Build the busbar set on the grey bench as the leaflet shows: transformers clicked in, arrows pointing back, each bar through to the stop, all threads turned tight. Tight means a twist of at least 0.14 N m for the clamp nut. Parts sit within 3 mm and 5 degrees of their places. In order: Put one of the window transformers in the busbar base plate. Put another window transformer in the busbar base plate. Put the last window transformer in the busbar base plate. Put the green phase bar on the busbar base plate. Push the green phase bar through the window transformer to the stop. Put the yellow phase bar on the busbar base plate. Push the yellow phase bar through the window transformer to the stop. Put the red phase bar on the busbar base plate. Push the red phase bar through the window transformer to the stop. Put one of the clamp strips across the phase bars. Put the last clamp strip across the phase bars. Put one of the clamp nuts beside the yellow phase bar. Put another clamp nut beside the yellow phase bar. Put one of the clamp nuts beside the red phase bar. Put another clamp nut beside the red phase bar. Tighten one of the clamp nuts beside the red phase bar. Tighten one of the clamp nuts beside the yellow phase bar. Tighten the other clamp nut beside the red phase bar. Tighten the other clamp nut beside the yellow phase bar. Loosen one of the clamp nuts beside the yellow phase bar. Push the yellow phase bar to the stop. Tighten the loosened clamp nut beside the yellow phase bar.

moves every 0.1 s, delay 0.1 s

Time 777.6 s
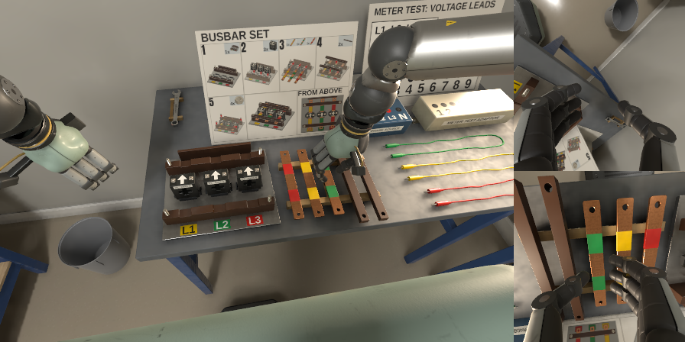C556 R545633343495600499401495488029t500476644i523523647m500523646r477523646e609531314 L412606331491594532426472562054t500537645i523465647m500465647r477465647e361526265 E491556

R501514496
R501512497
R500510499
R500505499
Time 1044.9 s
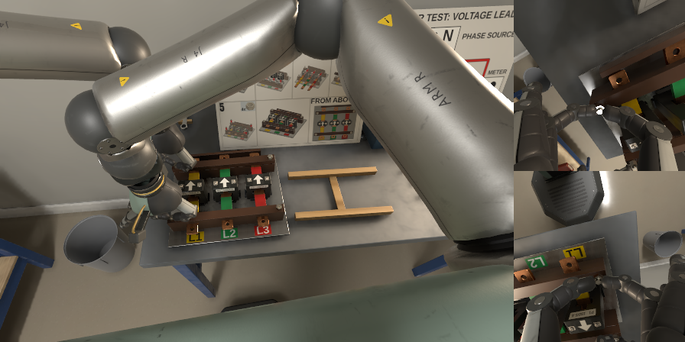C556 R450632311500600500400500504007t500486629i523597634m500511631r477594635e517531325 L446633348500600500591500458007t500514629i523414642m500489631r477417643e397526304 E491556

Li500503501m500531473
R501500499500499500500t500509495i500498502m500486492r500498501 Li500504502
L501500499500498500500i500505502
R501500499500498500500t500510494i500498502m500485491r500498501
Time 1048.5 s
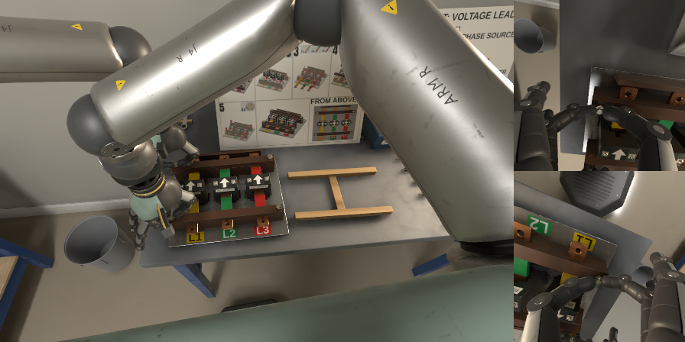C556 R450632311500600500417500444007t500486629i523579645m500511631r477579645e516526323 L446634348500600500598501520007t500513629i523422645m500489631r477422645e395529305 E491556

R501500499500480501500e499493497 L501500500501480500500
R501500499500480500500 L501500500500481500500
R501500499500481500500 L501500500500480500500
R501500499500481500500 L501500500500480500500
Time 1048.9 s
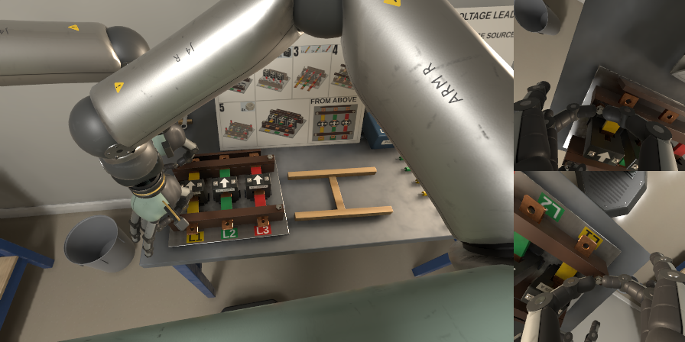C556 R450632311500600500437500422007t500486629i523579645m500511631r477579645e515523322 L446634348500600500588500547007t500514629i523422645m500489631r477422645e394531305 E491556

R501500499500480501500 L501500500500480501500
R501500499500482501500 L501500500500482501500
R500500499500489500500 L501500500500488500500
hold
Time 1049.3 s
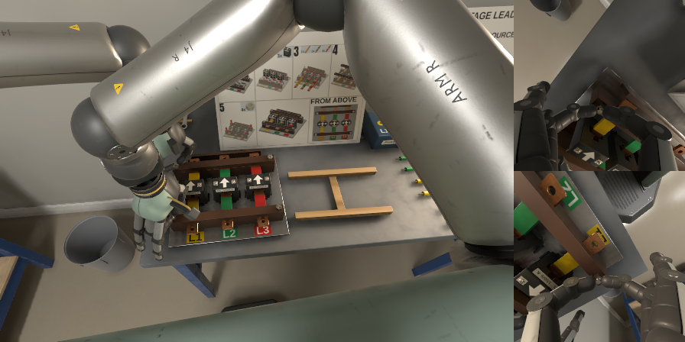C556 R451632311500600500461500408007t500486629i523579645m500511631r477579645e515521321 L446634348499600500571501570007t500513629i523422645m500489631r477422645e394533305 E491556

hold
Rt500517488i500499500m500475481r500499500
Rt500506497m500490495
R500499499t500499500i500501500m500499500r500501500
R500498499i500501500m500501500r500501500
R501493500t500499500
R501487499t500499500m500502500
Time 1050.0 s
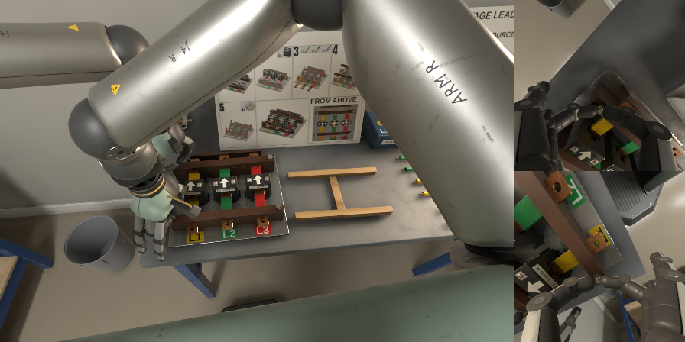C556 R450632311500600500464500407008t500485630i523579645m500510631r477580645e514521320 L446634348500600500568500573007t500513629i523422645m500489631r477422645e394534305 E491556

R503486496500504500500t500497500i500505497m500504500r500505497
R505489490500510500500i500513493m500505500r500513493
R508494481500519500500i500514492r500514492e505499502
R511500475500528500500t500500499i500512492r500512492e504505504 Lt500481487m500531472
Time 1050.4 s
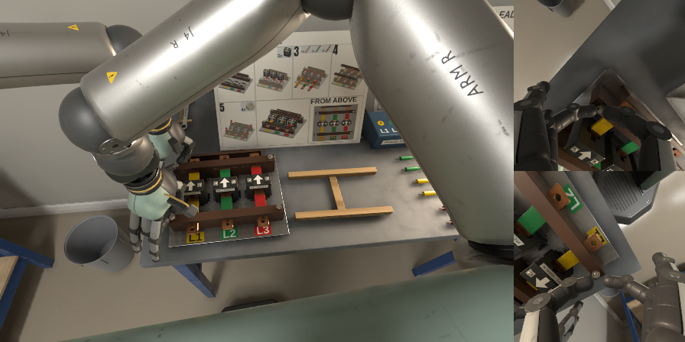C556 R452627308500600500454500411015t500482630i523588640m500515631r477588640e517518320 L446634348500600500568500573007t500513629i523422645m500489631r477422645e394534305 E491556

R512505473500533500500e503511506
R511509476499534500500i500504497r500504497e501515507
R507515485499532500500i500504496r500504496
R504520494500528500500
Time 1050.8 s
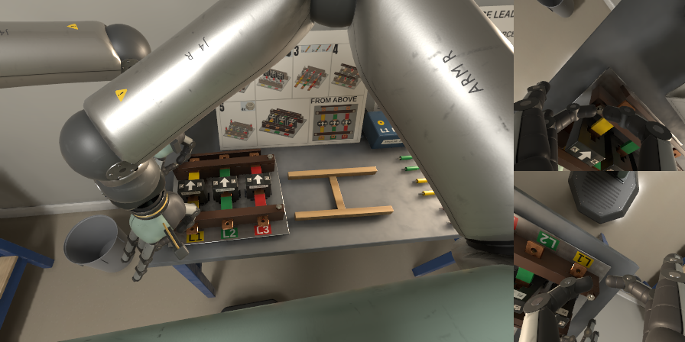C556 R456630298500600500418499442016t500482629i523595636m500516631r477595635e517524323 L446634348500600500568500573007t500513629i523422645m500489631r477422645e394534305 E491556

R502520499500521500500i500504496r500504497
R501516501500514500500
R501512501500507500500
R501510500i500505496r500504497
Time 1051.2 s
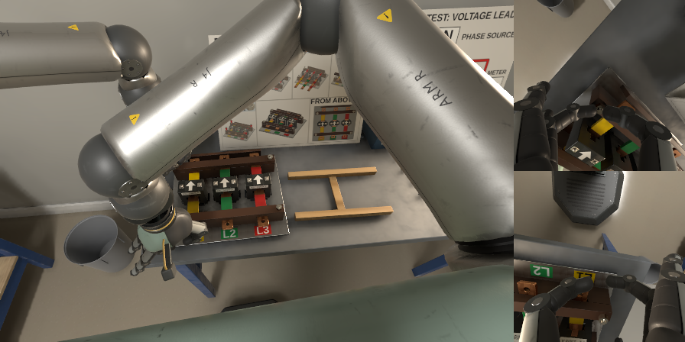C556 R456638297500600500406500467016t500483629i523595636m500516631r477597634e516531325 L446634348500600500568500573007t500513629i523422645m500489631r477422645e394534305 E491556

Rr500504496
R501501499r500504496
Ri500504497
Ri500504496
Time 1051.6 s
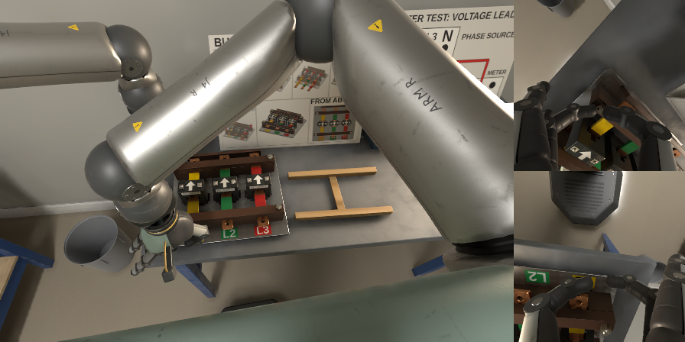C556 R456640298500600500405500468016t500483629i523598633m500516631r477601630e515532325 L446634348500600500568500573007t500513629i523422645m500489631r477422645e394534305 E491556

hold
R502500501
R504501503
R504501504i500501499
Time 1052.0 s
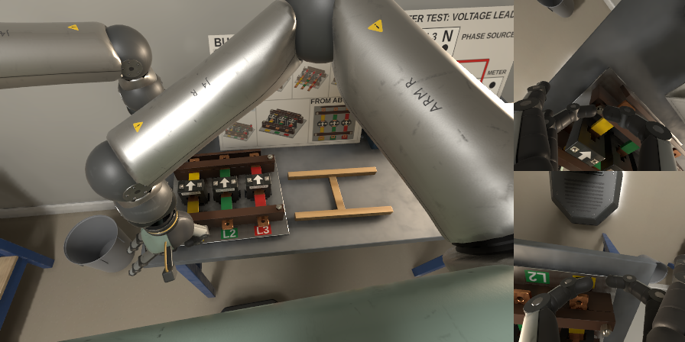C556 R456640298500600500405500467016t500483629i523602630m500516631r477603629e516532325 L446634348500600500568500573007t500513629i523422645m500489631r477422645e394534305 E491556

R502501504
R500500504
R500499504
R500499504
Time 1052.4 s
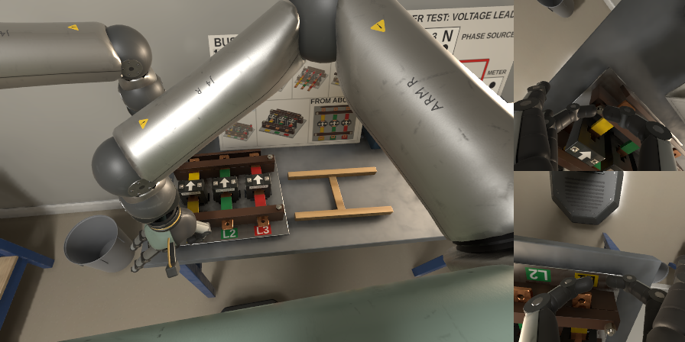C556 R457640300500600500405500468016t500483629i523602629m500516631r477603629e517532325 L446634348500600500568500573007t500513629i523422645m500489631r477422645e394534305 E491556

R501500499 L501499500
hold
hold
R501499500
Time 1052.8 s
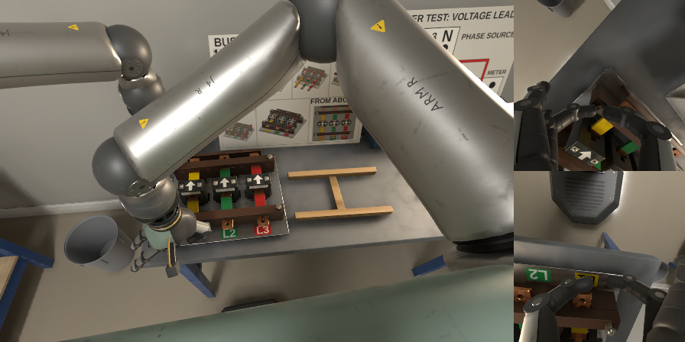C556 R457641300500600500405500468016t500483629i523602629m500516631r477603629e517532325 L446634348500600500568500573007t500513629i523422645m500489631r477422645e394534305 E491556

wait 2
Rt500500501
R501499500
R500498501
hold
R501499502 Lm500531471
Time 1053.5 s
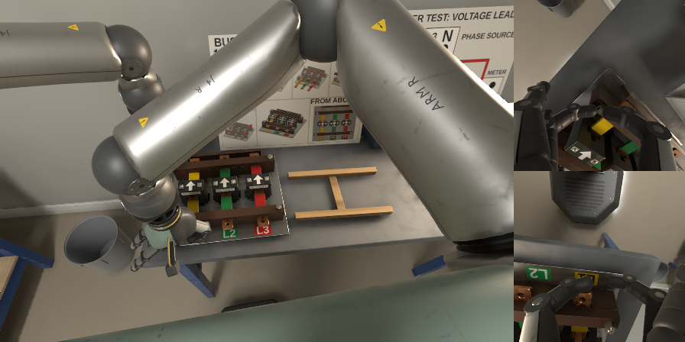C556 R457640300500600500405500468016t500482630i523602629m500516631r477603629e517532325 L446634348500600500568500573007t500513629i523422645m500489631r477422645e394534305 E491556

R501499503t500500499
R500499503
R500499503t500500499
R500499504
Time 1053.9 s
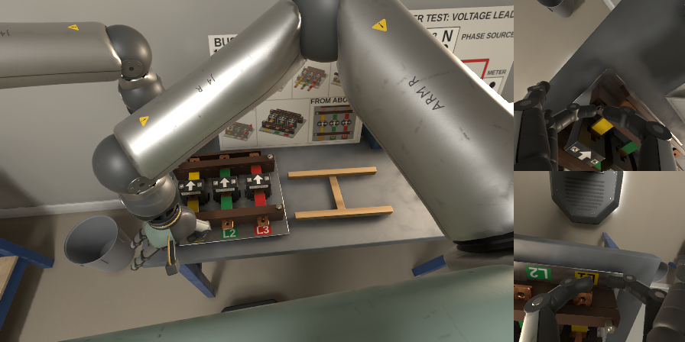C556 R457640300499600500405499468016t500482629i523602629m500516631r477603629e517532326 L446634348500600500568500573007t500513629i523422645m500489631r477422645e394534305 E491556

hold
hold
L501499499500505500500
L501499499500510500500
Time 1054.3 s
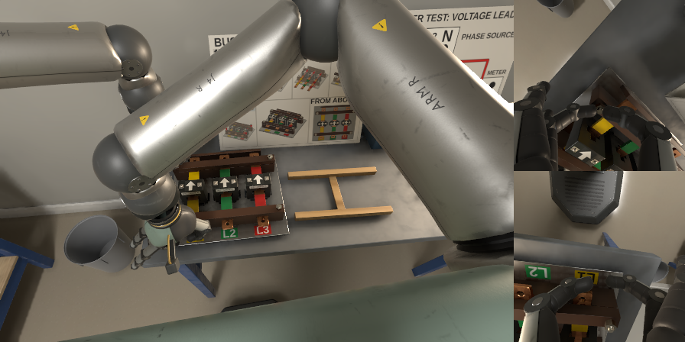C556 R457640301499600500405499468016t500483629i523602629m500516631r477603629e517532326 L446634348500600500570500571007t500513629i523422645m500489631r477422645e394534305 E491556

L501499499500514500500
L501499499500517500500
L501500499500518500500
L501500499500518500500
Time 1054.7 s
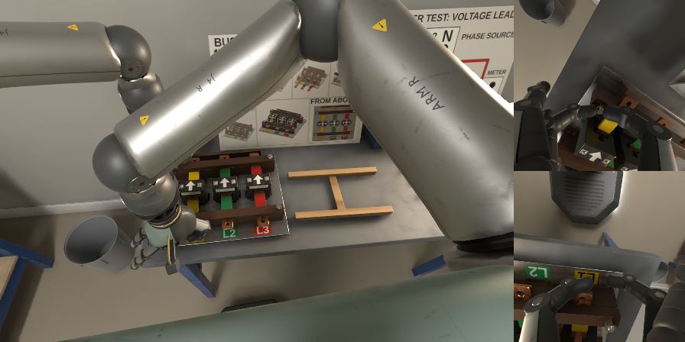C556 R457640301499600500405499468016t500483629i523602629m500516631r477603629e517532326 L446634348500600500583500555007t500513629i523422645m500489631r477422645e394533305 E491556

L501499499500518500500
L501500499500518500500
L501500499500518500500
L501499499500518500500
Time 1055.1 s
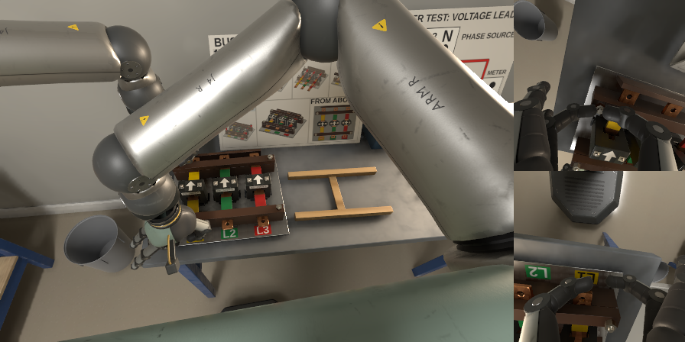C556 R457640301499600500405499468016t500483629i523602629m500516631r477603629e517532326 L446634348500600500595500531007t500514629i523422645m500489631r477422645e394531305 E491556

L501500499500518500500
L501500499500519500500
L501500499500519500500e505494501
L501500499500517500500
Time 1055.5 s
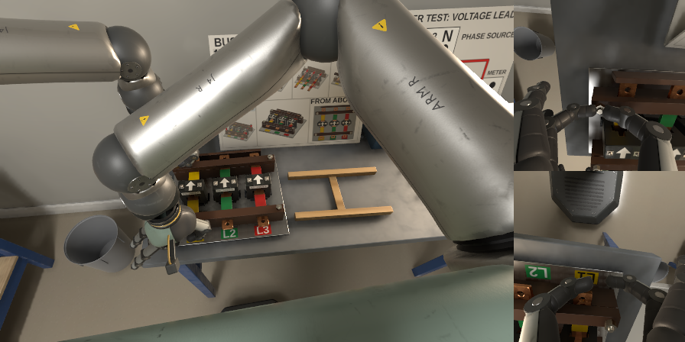C556 R457640301500600500405500468016t500483629i523602629m500516631r477603629e517532326 L446634348500600500600500504007t500514629i523422645m500489631r477422645e395530305 E491556

L501500499500513500500
L501500499500509500500
L501500499500507501500
L501500499500506501500
